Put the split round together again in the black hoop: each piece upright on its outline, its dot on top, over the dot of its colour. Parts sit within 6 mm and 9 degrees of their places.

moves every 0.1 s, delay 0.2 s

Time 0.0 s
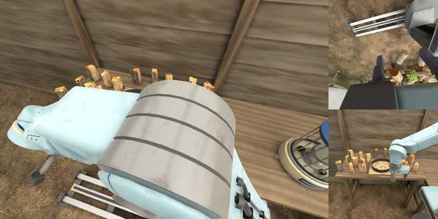C552 R434617290500600500596501472072e503531262

hold
B500503500
B500510500
B500519500
B500529500
B500538501
B500545501
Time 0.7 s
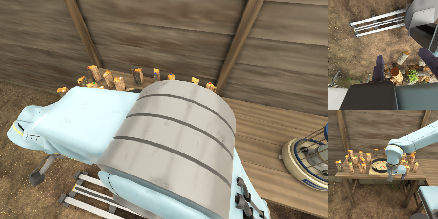C552 R434617290499600500596501472072e502531262

B500552500
B500557500
B500562501
B500564501
B501565501
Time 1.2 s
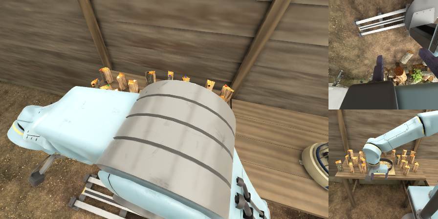C552 R434617290499600500596501472072e506531261

B501566501
B500564501
B500560500
B500556500
B500550500
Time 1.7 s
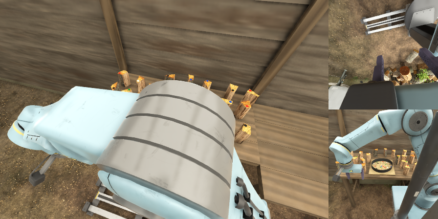C552 R434617290500600500596501472072e506531261

B501543501
B501535501
B500527500
B499518500
hold
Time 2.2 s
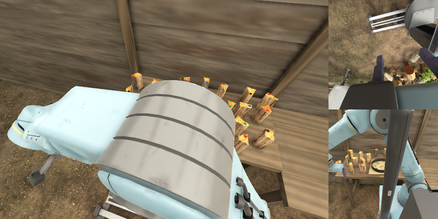C552 R434617290500600500596500471072e504531262

hold
hold
hold
hold
hold
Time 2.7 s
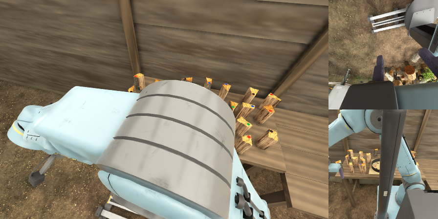C552 R434617290500600500596501472072e503531262

R506499505
R515498512
R527496522500500501500
R537494529499500502500
R544493534498500504500
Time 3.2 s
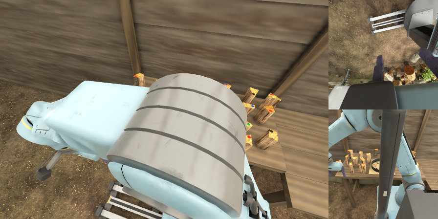C552 R439616294499600500596501472072e505530263

R547493538498499505500
R547493538498499507500
R546494537497500508500
R547493537497500508500
R546493537497499508500
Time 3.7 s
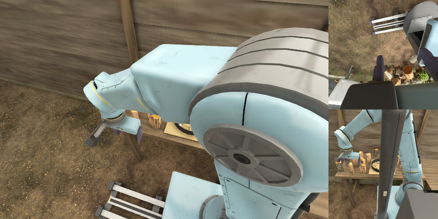C552 R466612315487599496595511472072e525523269

R546493537497499508500
R546493537497499508500
R547493538497499508500
R547493538497499508500
R547493538497499508500
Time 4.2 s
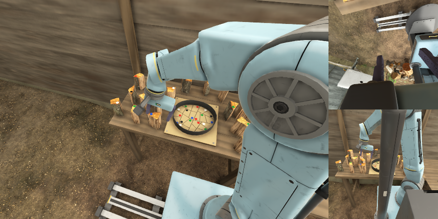C552 R492608335472596491593524473072e536522275

R547493539497499509500
R546493538497499508500e510509528
R546493538497499507500e510512530
R546493537498499506500
R545494535499500505500
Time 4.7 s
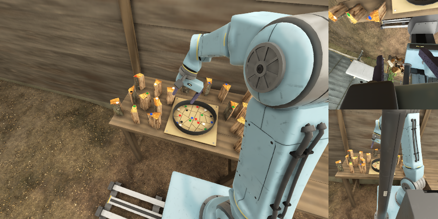C552 R516605354460590485589536473072e542525286

R538495530499500503500
R529496524
R520497516500500501500
R513498509
R505500504
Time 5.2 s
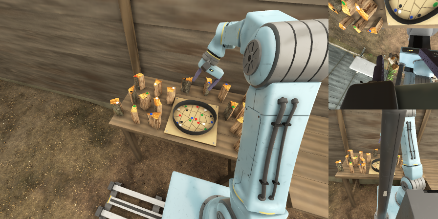C552 R537602370454587483587541472072e550532301

R501500502
hold
R500500500
hold
hold
hold
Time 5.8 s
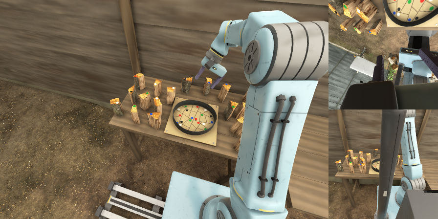C552 R539601372453587483587541472072e552534304

R496504504500499500500
R492510509500496499493
R487518516502487496500
R483524520503477494489
R482526521505469493500
R485526520507464492497
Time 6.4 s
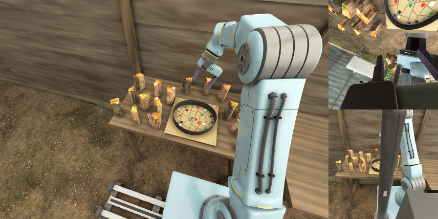C552 R535607377460589479591538485063e549540312

R487524518509462493500
R487524518509461494500
R487525519510461495500
R487525518511461497500e484513509
R487524518512462499500
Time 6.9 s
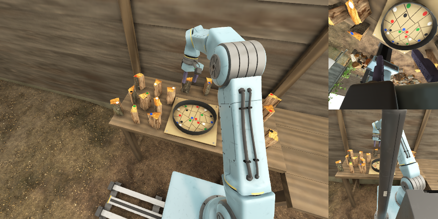C552 R527621388490596474581523554058e541552324

R487526519512461500500
R487528518511462502500
R486529518510464504500
R486529517508472504500
R489526514505483503500
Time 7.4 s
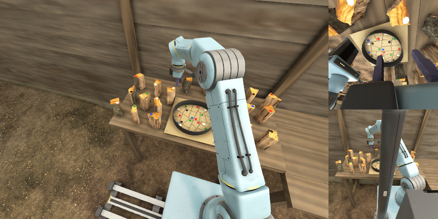C552 R520635398503600493522506597058e538559328

R492520510503491502500
R495511506
R498504502
R500502500500500500500
hold
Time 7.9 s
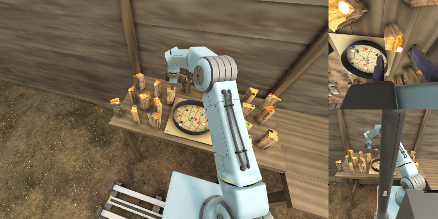C552 R515646404500600500499500600058e537564332

R500500500
hold
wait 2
R500506500500503500500
R499513501501505500500
R499519501
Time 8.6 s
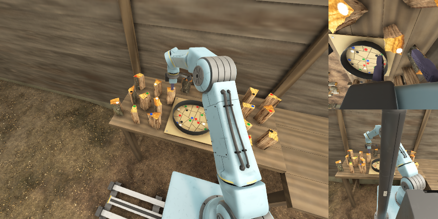C552 R515646404500600500499500600058e537565332

R499520500500501500500
R500517500
R500512501
R500505503
R500502503
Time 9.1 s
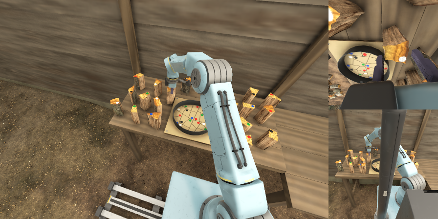C552 R515655404500600501504499600058e536569334

hold
hold
R500500500500500500460
R500500500500500500460
R500500500500500500460
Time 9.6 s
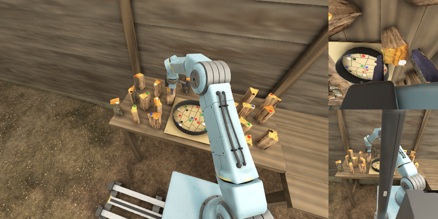C552 R515657405500600501503499600058e536570335

R500500500500500500460
R500500500500500500490
R500500500500500500490
R500500500500500500490
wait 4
R500493500
R500484500
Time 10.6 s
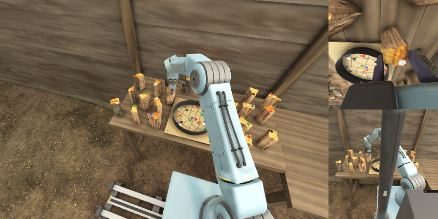C552 R515657405500600501503499600049e536570335

R503469499
R507457497500502501500
R516450493500507501500
R525453489500511500500
R535460485500516499500
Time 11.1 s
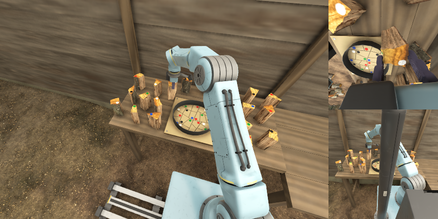C552 R519639404500600501508499600049e539561330

R543467482500519500500
R549476480500520500500
R549484479500519500500
R549490478500518499500
R547493479500516499500e514483481
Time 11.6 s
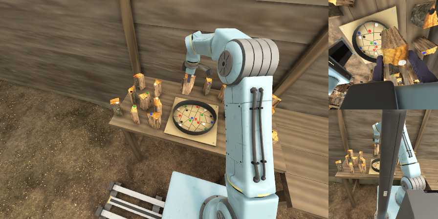C552 R539624395500600501538499593049e547547319

R540496483500511500500e511488486
R531498487500506500500
R521500491500503500500
R513500494
R505499498
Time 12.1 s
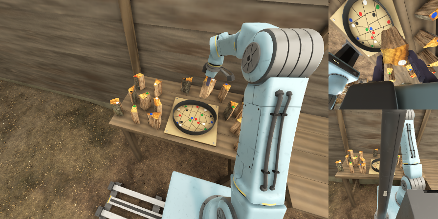C552 R561621385500600501557499582049e555538310

R501499499
hold
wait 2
R501502500
R501506500
R501513500
